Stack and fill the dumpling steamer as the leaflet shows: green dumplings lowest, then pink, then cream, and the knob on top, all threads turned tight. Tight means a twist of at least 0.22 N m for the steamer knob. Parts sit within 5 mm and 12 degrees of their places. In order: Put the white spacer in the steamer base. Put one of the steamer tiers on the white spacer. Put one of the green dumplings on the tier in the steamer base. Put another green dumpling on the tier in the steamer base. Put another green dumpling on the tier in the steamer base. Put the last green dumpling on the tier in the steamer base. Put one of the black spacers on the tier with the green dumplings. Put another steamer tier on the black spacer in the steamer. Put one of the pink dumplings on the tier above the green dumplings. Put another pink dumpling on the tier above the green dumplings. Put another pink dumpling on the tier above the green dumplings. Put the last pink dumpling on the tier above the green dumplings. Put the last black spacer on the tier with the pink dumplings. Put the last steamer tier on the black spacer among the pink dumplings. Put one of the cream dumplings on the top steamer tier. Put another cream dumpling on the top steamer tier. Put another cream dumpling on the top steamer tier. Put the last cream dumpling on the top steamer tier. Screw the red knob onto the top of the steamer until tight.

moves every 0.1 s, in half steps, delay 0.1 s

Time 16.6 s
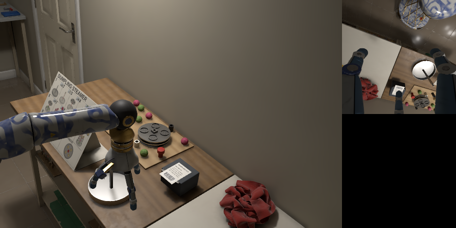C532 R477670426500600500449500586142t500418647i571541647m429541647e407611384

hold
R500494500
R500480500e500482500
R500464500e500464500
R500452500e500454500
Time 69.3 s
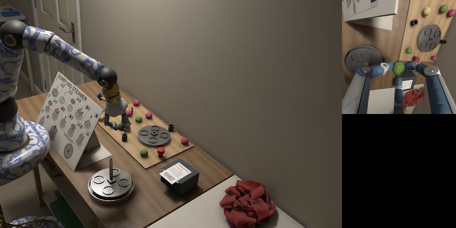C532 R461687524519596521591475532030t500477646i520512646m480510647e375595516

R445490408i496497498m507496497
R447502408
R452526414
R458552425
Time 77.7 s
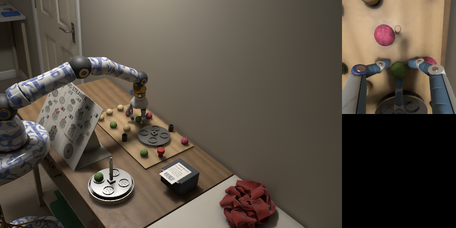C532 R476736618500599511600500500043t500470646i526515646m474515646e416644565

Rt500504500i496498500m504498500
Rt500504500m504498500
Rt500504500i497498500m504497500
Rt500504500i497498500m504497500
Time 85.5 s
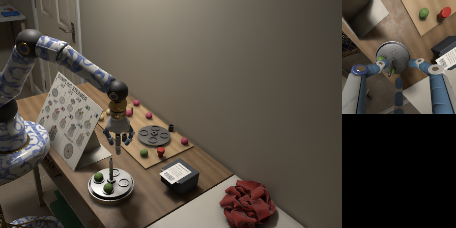C532 R466696510500600508589503455050t500467647i528516646m471516647e392603517

R531528601500512504500e532518528
R524526602498512504500e530518530
R518526604498512504500
R508528607500512502500
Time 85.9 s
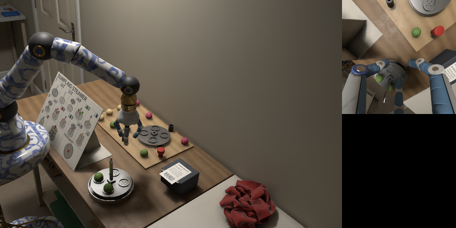C532 R472702532497600506585506447050t500467647i528516646m471516647e399607524

R498528604500512502500
R486528603500512504500
R478528601498514504500
R468526600498514502500
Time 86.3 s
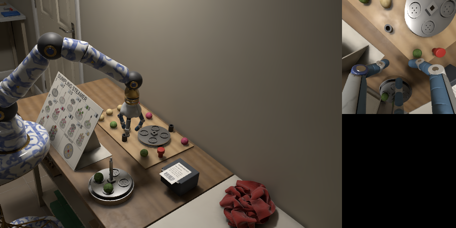C532 R470707552495600506580507441050t500467647i528516646m471516647e401609531

R459526597500512502500
R453526593500512504500
R451526591498512504500
R449526592498512504500
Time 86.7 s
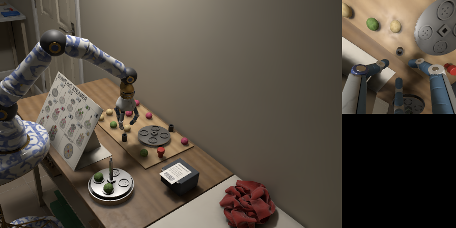C532 R461713572493600504574508433050t500467647i528516646m471516647e400610541

R449526592500512504500
R451528589500510504500
R454530585498510504500
R463528571498510502500
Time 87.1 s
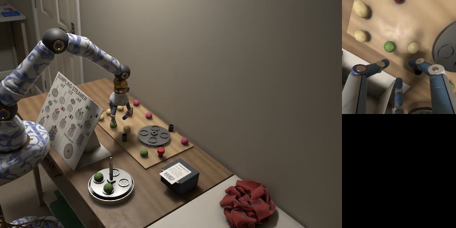C532 R450719591491600503568509427050t500467647i528516646m471516647e398612551

R474526546
R486520525
R495510510502502500500
hold
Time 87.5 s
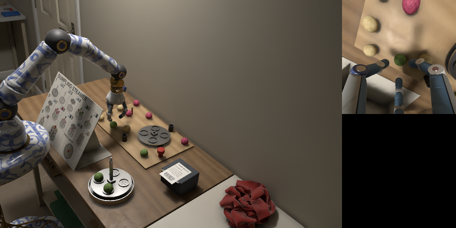C532 R445724600490600503565508424050t500467647i528516646m471516647e398615558

hold
hold
R498516500e510508497
R498532500
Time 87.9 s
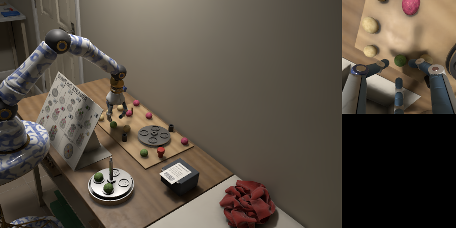C532 R445724601491599504564509424050t500467647i528516646m471516647e398615558

R500544498
R500546500
R500538500
R500526500
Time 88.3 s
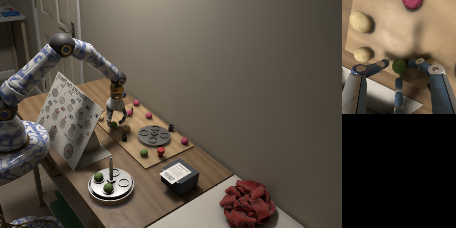C532 R445734600490599503564509424050t500467647i528516646m471516647e402619559

R500514500
hold
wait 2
Rt500506500i496498501m505498500
hold
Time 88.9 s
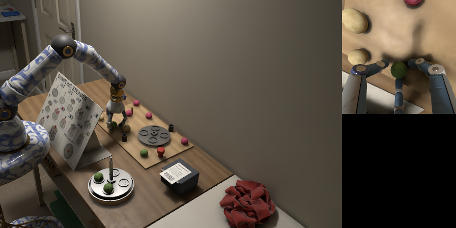C532 R445736600490599504564509424050t500467647i528516646m471516647e403621560

Rt500506500i496498500m505497500
Rt500506500i495497500m504497500
Rt500506500i495497500m504497500
Rt500506500i495497500m504497500
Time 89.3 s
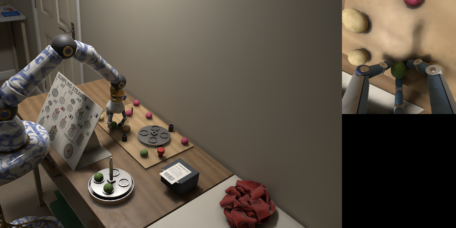C532 R445736600490599504564509424038t500474647i524514647m477514647e403621560

Rt500502499i498499499m501499499
Rt500505497i494497497m506497497
Rt500506497i492495496m508495496
hold
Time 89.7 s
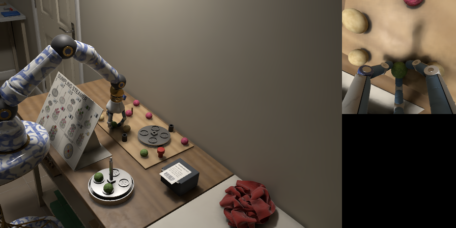C532 R445736600490599504564509424033t500476647i521512647m478513646e403621560

R500498500i493496497
R500496500
R500484498m507496498
R502468496
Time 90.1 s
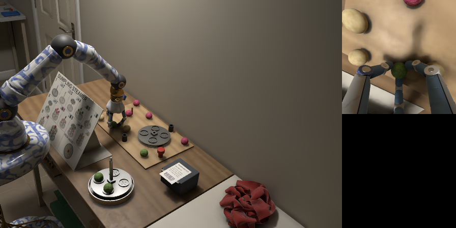C532 R445736600490599503564509424032t500477646i521512646m479512646e402620560

R509454481
R521446457
R533450432
R542464415
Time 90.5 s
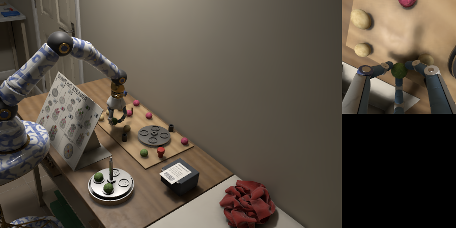C532 R448726594491600504564509424031t500477646i521512646m479512646e400615553

R547478409
R547486407
R545492405
R543494405
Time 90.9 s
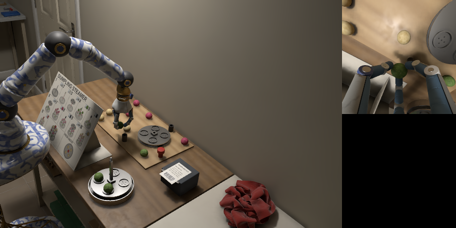C532 R458721575491599504564509424031t500477646i520512646m479512646e403613544

R541494403
R537494403
R532494400498500500500
R526492398e512502453
